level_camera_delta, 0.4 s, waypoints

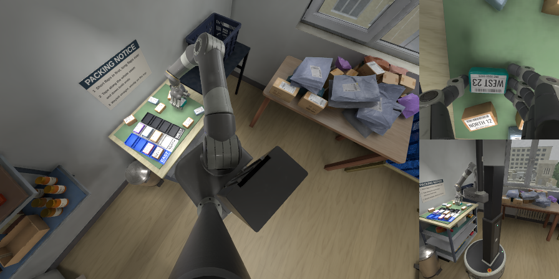R -227 938 689, 0 100 0, -51 0 -86, 77, tips 0 -52 176, 30 45 178, 0 48 178, -30 45 178. Base. Camera 983, 0 93 36, 100 0 0

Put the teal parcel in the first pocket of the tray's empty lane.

R500491496500500500482t500507499i500499499m500497500r500499499
